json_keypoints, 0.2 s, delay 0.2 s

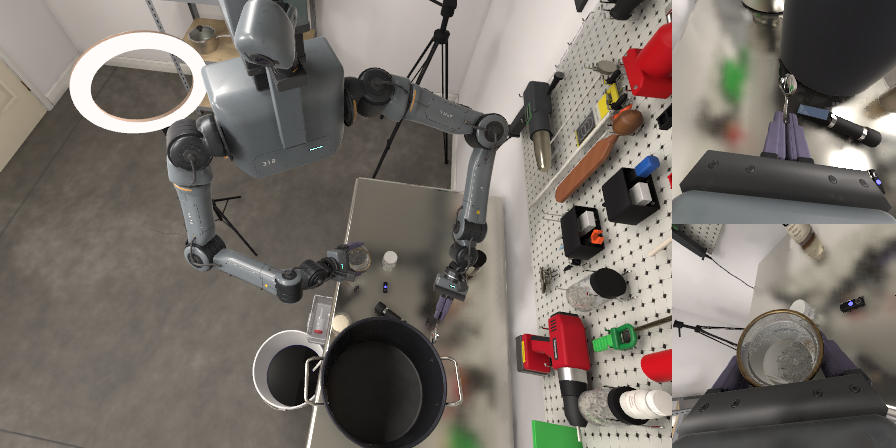R 304 120 123, -19 85 -50, 77 -19 -61, 80. L 563 286 85, 57 -53 -63, -68 -73 0, 6. Base. Camera 746 -121 1251, -46 16 -87, 36 93 -1
{"right": {"points": [327.2, 18.3, 183.0, 265.9, 129.2, 154.0, 342.6, 110.6, 92.7]}, "left": {"points": [495.1, 349.8, 160.4, 554.4, 276.1, 85.3, 572.6, 295.4, 85.4]}, "base": [0.0, 0.0, 0.000]}

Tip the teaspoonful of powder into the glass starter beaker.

{"right": {"points": [328.9, 21.7, 188.6, 267.3, 134.0, 182.5, 319.0, 122.1, 109.4]}, "left": {"points": [440.2, 349.1, 173.3, 488.2, 268.2, 98.2, 504.3, 280.1, 98.3]}, "base": [-0.2, 0.0, 0.000]}
